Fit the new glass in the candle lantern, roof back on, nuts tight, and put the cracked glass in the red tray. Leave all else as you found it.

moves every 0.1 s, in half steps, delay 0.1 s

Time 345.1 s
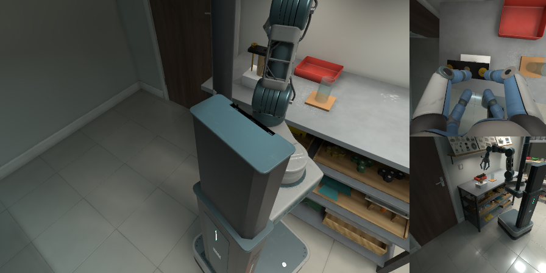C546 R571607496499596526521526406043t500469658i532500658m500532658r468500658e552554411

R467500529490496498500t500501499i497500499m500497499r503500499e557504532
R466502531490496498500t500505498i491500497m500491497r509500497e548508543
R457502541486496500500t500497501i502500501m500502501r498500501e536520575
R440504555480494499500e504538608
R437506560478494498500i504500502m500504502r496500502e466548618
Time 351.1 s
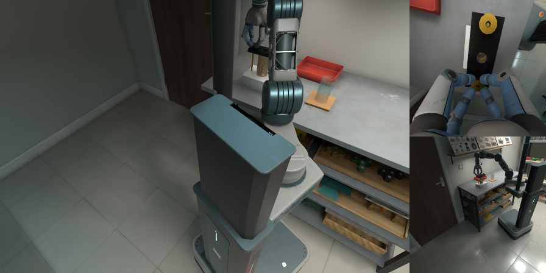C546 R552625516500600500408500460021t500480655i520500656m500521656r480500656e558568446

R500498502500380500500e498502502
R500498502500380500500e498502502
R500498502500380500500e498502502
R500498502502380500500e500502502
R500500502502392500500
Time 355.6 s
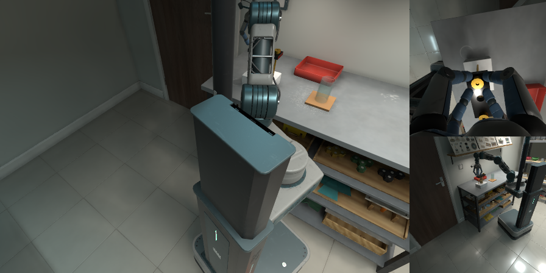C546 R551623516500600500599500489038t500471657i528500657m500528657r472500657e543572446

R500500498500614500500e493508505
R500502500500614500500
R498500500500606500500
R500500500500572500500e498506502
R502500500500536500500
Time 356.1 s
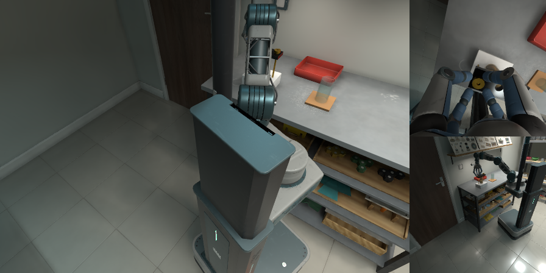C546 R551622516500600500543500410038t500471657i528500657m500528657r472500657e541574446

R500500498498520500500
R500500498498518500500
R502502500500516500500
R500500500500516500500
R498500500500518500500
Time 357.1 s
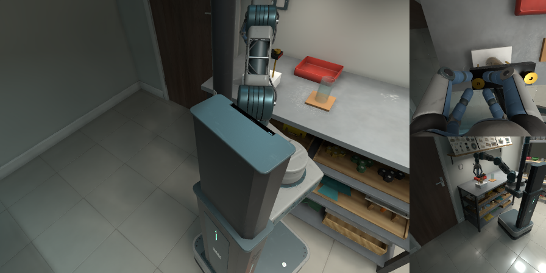C546 R551623516500600500503500400038t500471657i528500657m500528657r472500657e541575447

R498506498500514500500e489588531
R499516494
R501514496
hold
hold
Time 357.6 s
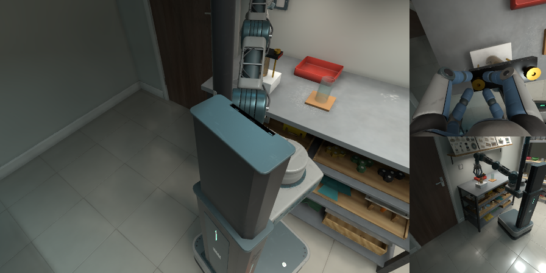C546 R551624516499600500493500400038t500471657i528500657m500528657r472500657e539588451

hold
hold
Rt500510500i490500500m500490500r510500500
Rt500501500i497500499m500497499r504500499
Rt500506498i489500496m500489496r511500496
Rt500505500i500500499m500501500r505500500
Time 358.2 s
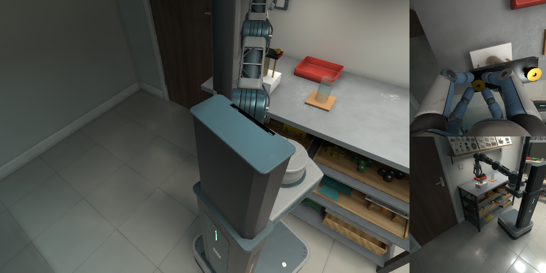C546 R551625516499600500493500400028t500477657i524500658m500524657r477500658e539588451

R500500500t500503501r498500501
Rt500498501r499500501
Rt500503497i489500496m500490496r509500495
Rt500509494i482500492m500482492r518500491
R500500500500478498500t500507496i486500494m500486494r513500493e499484494
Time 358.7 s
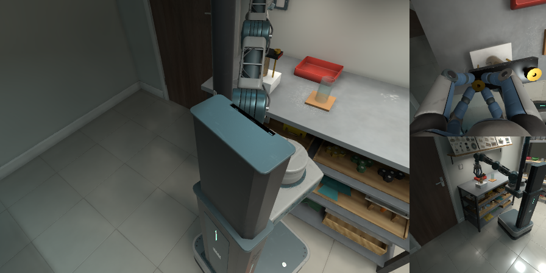C546 R551625516499600500493500400025t500478656i523500657m500523657r479500657e539588451

R500498498500434498500t500506497i486500493m500486493r514500493e499464484
R500498498500400500500t500507497i483500492m500484492r515500492
R500498498500386502500t500509496i481500491m500482491r518500491
R500498498500384502500t500511495i479500489m500480489r520500489
R500498498502384500500i478500488m500479489r521500489e498496498
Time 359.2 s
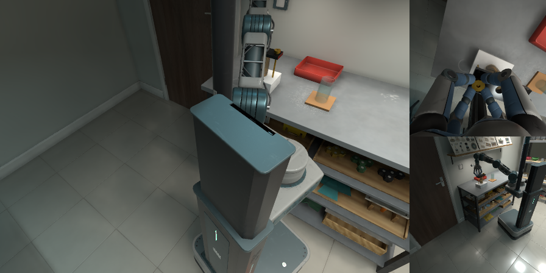C546 R551625516500600499561499421023t500480655i522500656m500522656r480500656e539583449

R500498498502384500500
R502498498500384500500
R502498500500384500500e502494498
R502498500500384500500
R502498500500384500500e502496500
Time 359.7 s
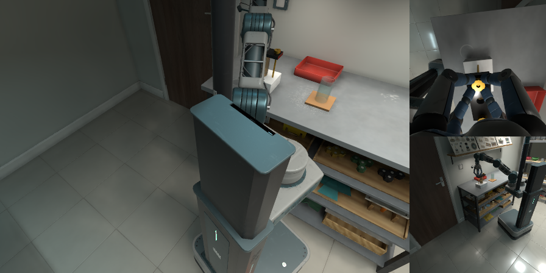C546 R551625515500600500599500515023t500480655i522500656m500522656r480500656e539581448

R502498500500384500500
R502498500500384500500e502496500
R502498500500384500500
R502498500500384500500
R502498502500384500500e504496503
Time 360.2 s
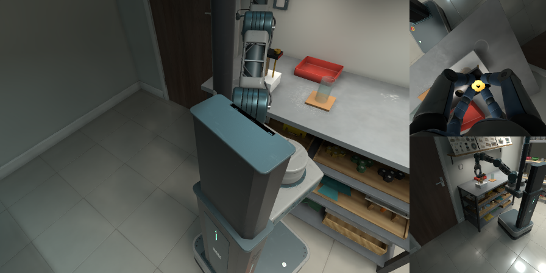C546 R552625515500600500536500593023t500480655i522500656m500522656r480500656e539580447

R502498502500384500500
R500498502500384500500
R500498502500384500500e502496502
R500498502500384500500
R500498502500384500500
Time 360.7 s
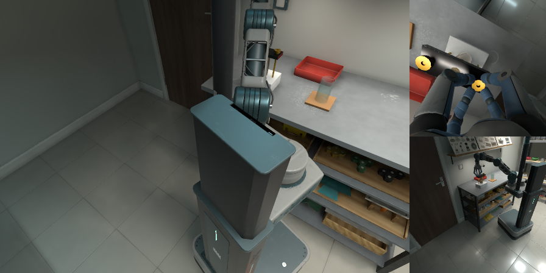C546 R552625516500600500436500577023t500480655i522500656m500522656r480500656e540578447

R500498502500384500500
R500498500500384498500
R498498500500384498500e502496498
R498498500500384500500
R500498500500384502500i477500488e500496500
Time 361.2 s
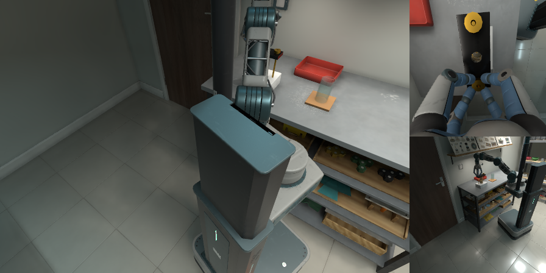C546 R552625516500600500402500482023t500480655i522500656m500522656r480500656e540576447

R500498500500384500500
R498498500500384500500e502496498
R500498498502398500500
R500498500502428500500
R500498500500450500500e517476493
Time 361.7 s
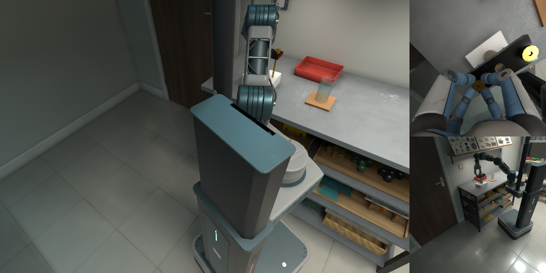C546 R551625516500600500461500408023t500480655i522500656m500522656r480500656e541575446

R500498500500458500500e536462490
R500498498500460500500e542466489
R500498498500460500500
R500498498502454500500e535490498
R500498498502444500500e546492502
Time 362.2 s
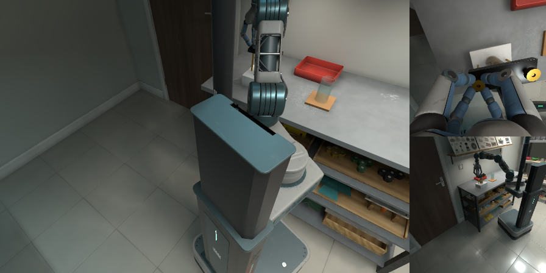C546 R551625516500600499499499400023t500480655i522500657m500522656r480500656e548569445

R500500498502438500500t500509496i476500487m501478488e556492505
R501500496502452502500
R501500496502476502500
R501500496
hold
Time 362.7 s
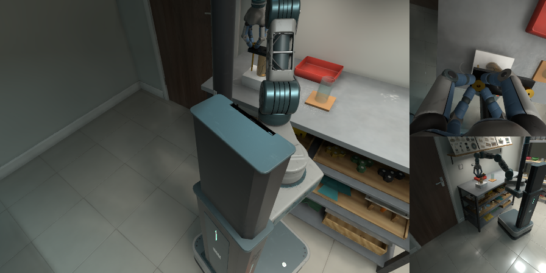C546 R551625516500600500536500407023t500480656i522500656m500522656r480500656e557569446

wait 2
Rt500509496i478501488m501480489r520501489
Rt500504498i489500495m500490495r510500495
Rt500499500i501500500m500501500r499500500
Rt500498500i502500500m500503500r498500500
Rt500497500i504500500m500504500r496500500
hold
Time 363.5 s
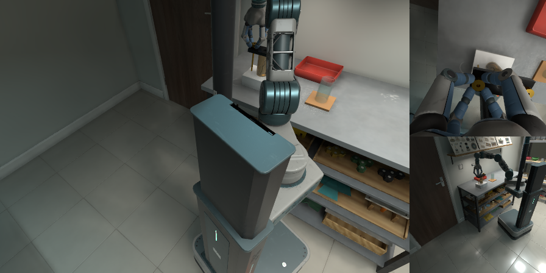C546 R551624516500600500536500407027t500477656i524500657m500524656r478500657e557568446

Rt500498500m500501500
hold
Rm500501500r498500500
R500494500500530500500t500498501r497500501
R500488500500574500500t500497501i501500501m500502501r497500501
R500486500500604500500r497500501
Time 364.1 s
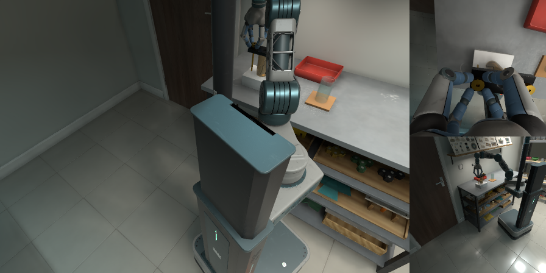C546 R551624515500600500521500402033t500474656i527500657m500527656r474500657e557568446

R500488500500614500500
R500492502500616500500i501500500m500501500
R499492504500616500500m500501500e469506505
R499494504500616500500e470510507
R498500502500614500500t500499500
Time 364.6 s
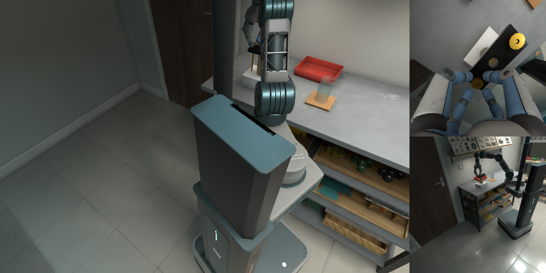C546 R552622516500600500426500433037t500472657i528500657m500528657r472500658e551567444

R502504498498614500500e486506502
R503502496498616500500
R498502498500616498500e488506500
R500500500500614498500
R502500498500616500500
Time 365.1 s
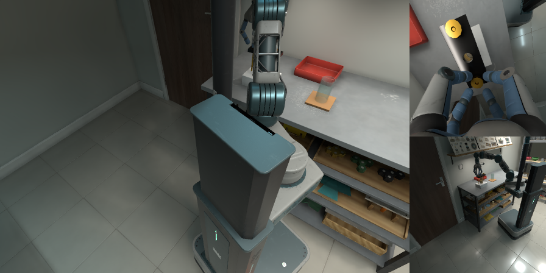C546 R551622516500600500405500531038t500471657i529500657m500529657r472500658e546569445

R500500500500616500500
R498500500500616500500e493504505
R502500500500616500500
R500500500500616500500e491510505
R500500500500616500500
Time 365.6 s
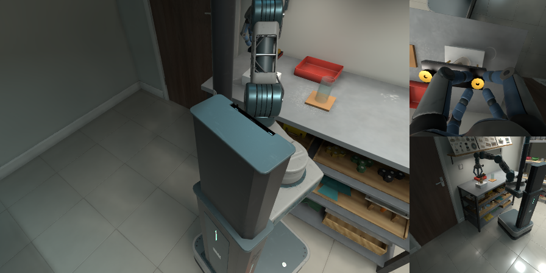C546 R551622516500600500481500598038t500471657i529500657m500529657r472500658e544570445

R500500500500616500500e493508505
R502498500500614500500
R500498500500616500500
R502500500500616500500e496506501
R502500500500616500500
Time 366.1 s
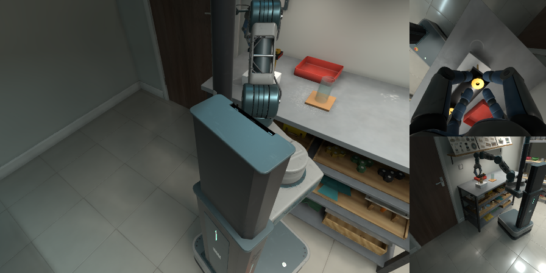C546 R551622516500600500576500565038t500471657i529500657m500529657r472500658e543571445

R498500500500616500500
R500498500500616500500e494508501
R502498498500616500500
R498500498500616500500
R500502500500614500500e496510501
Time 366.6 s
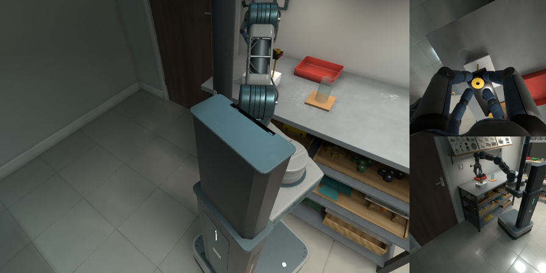C546 R551622516500600500594500465038t500471657i529500657m500529657r472500658e542573446

R502500500500614500500
R500500500500616500500
R500500500500590500500e496508501
R502500500500550500500
R500500500500524500500
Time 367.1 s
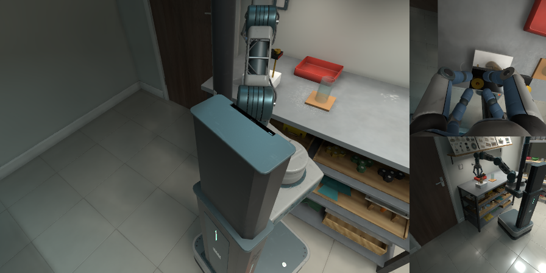C546 R552622516500600500529500404038t500471657i529500657m500529657r472500658e541575447

R500500500500516498500
R500500498500516498500
R500500500500514500500
R500500500500514502500
R502500500500514500500
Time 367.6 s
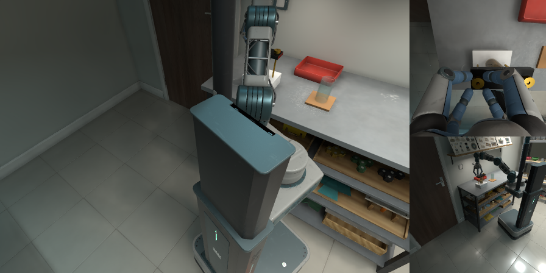C546 R551622516500600500514500401038t500471657i529500657m500529657r472500658e541575447

R500500500500516500500
R500500498500516500500
R500500500500514500500e497510508
R501498506500516500500e492550523
R500500502500516500500e490586535
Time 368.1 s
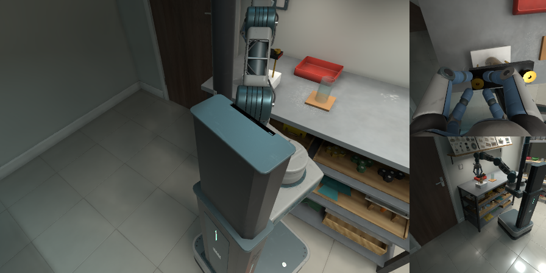C546 R552622516500600500500500400038t500471657i529500657m500529657r472500658e541576447

R499504496500512500500
R501504494500508502500e497498493
R503506496e498472486
R502512498500502500500e498480488
R498512500
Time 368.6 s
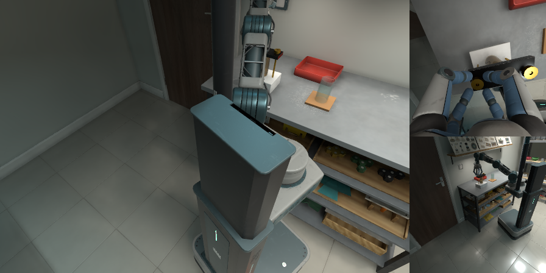C546 R552624516499600500491500400038t500471657i529500657m500529657r472500658e539584449

hold
hold
Rt500501500i498500500m500498500r503500500
Rt500511500i489500500m500489500r511500500
Rt500509501i491500500m500491500r505500500
Rt500504498i492500497m500493497r508500497
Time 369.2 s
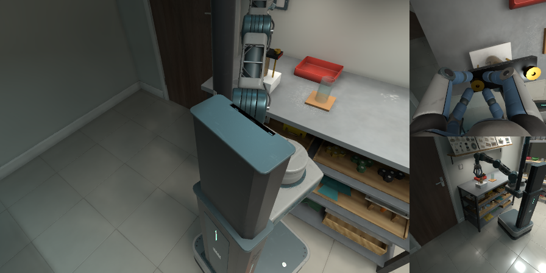C546 R552625516499600501491500400033t500474657i526500658m500526657r475500658e539583448

Rt500501499i498500499m500499499r502500499
Rt500507496i490500495m500490495r512500495
Rt500513495i481500491m500482492r519500491
Rt500516493i476500487m500476488r525500487
hold
R502498498500466500500
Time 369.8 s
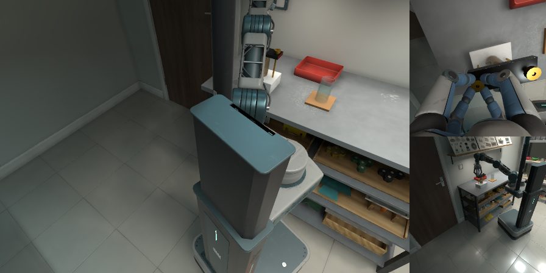C546 R552625516499600500491500400021t500480656i520500657m500520656r480500657e539583448

R502498498500418500500
R502498500500388500500e502502502
R502498500500380500500
R502498500500378500500
R502498500500378500500e502502500
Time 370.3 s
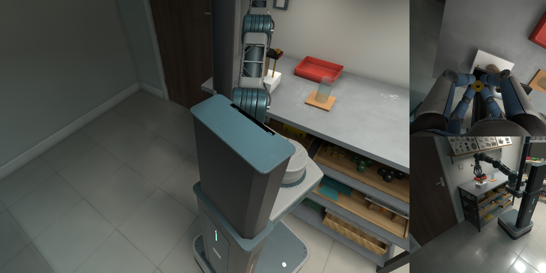C546 R552625516499600500558500419021t500480656i520500657m500520657r480500657e539583449

R502498500500378500500
R502498500500380500500
R502498500500380500500e502498500
R502498500500378500500
R500498500500378500500e502494502
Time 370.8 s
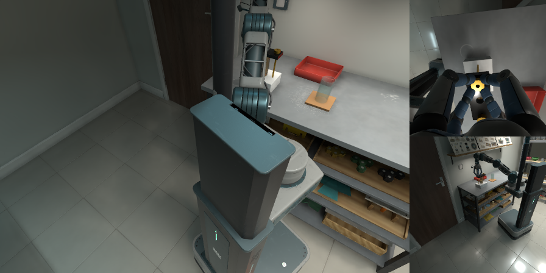C546 R552625516500600499599500516021t500480656i520500657m500520657r480500657e539582449

R502498500500380500500
R500498500500380500500e500492498
R500498500500378500500
R500498500500378500500e501490494
R500498500500380500500
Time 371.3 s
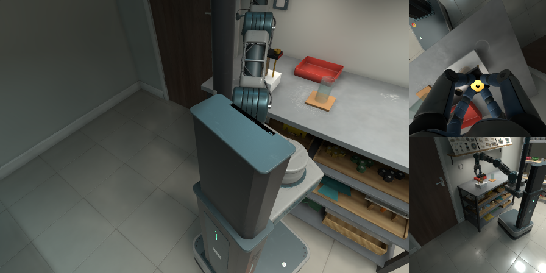C546 R552625516501600500530500595021t500480656i520500657m500520657r480500657e539580448

R500498500500380500500e503488496
R500498500500378500500
R500498500500378500500
R500498500500380500500e505482495
R500498500500380500500
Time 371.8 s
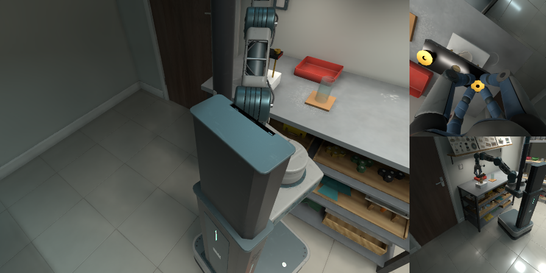C546 R552625516501600501428500570021t500480656i520500657m500520657r480500657e540575446

R500498500500378500500
R500498500500378500500
R500498500500380500500e536468490
R500498498500380500500e548472494
R502498498500378500500
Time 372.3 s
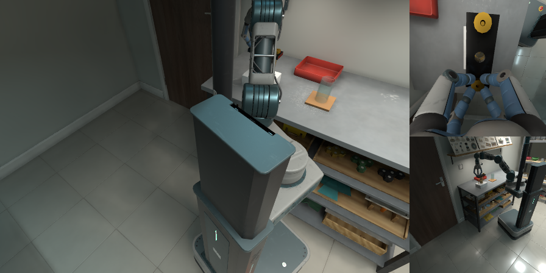C546 R552624516500600501405500468021t500480657i520500657m500520657r480500657e545569444

R500498498502378500500e550492502
R500498498502380500500
R502498498502380502500e534492493
R501498496500386502500e520490487
R503500494500426500500
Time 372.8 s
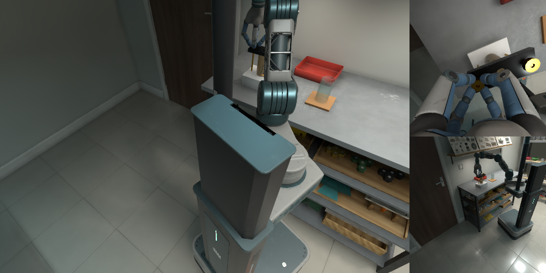C546 R551624516500600500487500401021t500480656i520500657m500520657r480500657e556568445

R502502498500472500500
R500502498
hold
R500500498500500500500
Rt500509495i485500492m500485492r516500492
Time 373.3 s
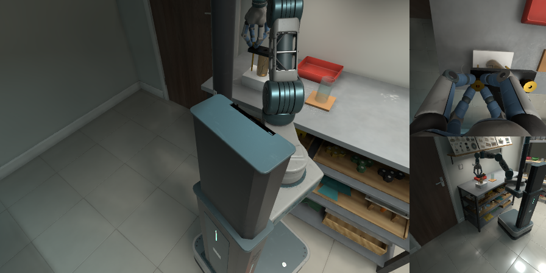C546 R552624516499600500520500402021t500480657i520500657m500520657r480500657e558567444

Rt500502499i496500498m500496498r504500498
Rt500498500i502500500m500502500r498500500
Rt500497500i504500500m500504500r496500500
Rt500494500i506500500m500506500r493500500
R500500498t500493500i506500500m500507500r493500500
Rm500505500r495500500
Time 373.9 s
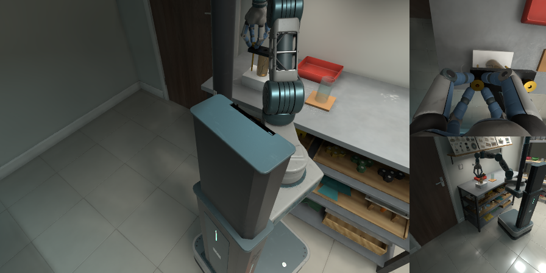C546 R552624515499600500520500402031t500475657i525500657m500525657r475500657e558567444

Rt500498501
R500498500500506500500
R500492500500520500500e484500497
R500488500500528500500e485498493
R498498500500520500500e496498497
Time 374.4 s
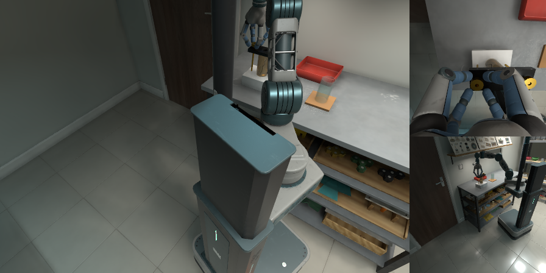C546 R552624515500600500511500401038t500471658i528500657m500528657r471500657e557567444

R502504500
R502506502
hold
hold
hold
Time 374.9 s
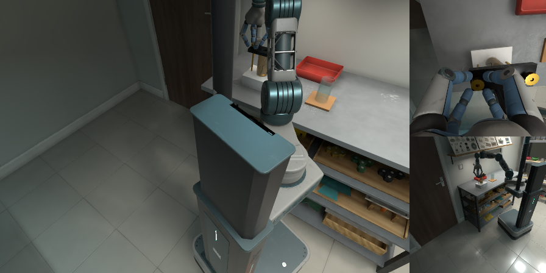C546 R551624515499600500505500400038t500471658i528500657m500528657r471500657e556566444

Rt500503500i498500500m500499500r502500500
Rt500509500i491500500m500491500r509500500
Rt500505498i493500498m500493498r508500498
Rt500506500i496500500m500495500r505500500
Rt500501500i496500501m500496501r505500501
Rt500499501i502500501r499500501
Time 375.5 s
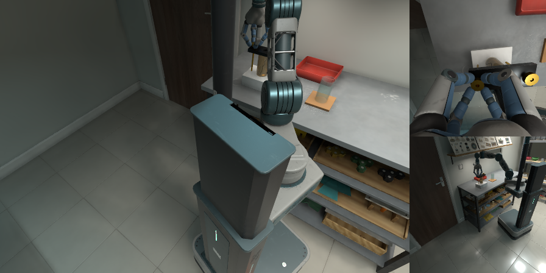C546 R552624515499600500505500400026t500477657i522500657m500522656r478500657e556566444

Rm500499500
Rt500508497i491500496m500493496r509500495
Rt500515493i481500491m500484491r519500490
Rt500518491i476500487m500478487r525500486
hold
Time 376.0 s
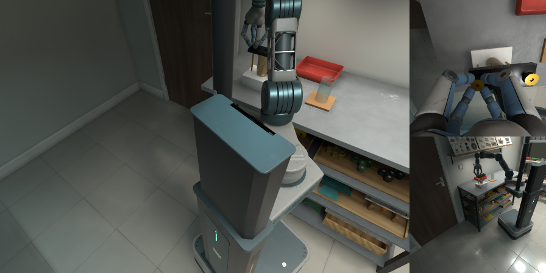C546 R552624515499600500505500400022t500479657i521500657m500520657r480500657e556566444

R500500498500488500500r522500488
R502500498500472500500
R502498498500474500500
R500494498
hold
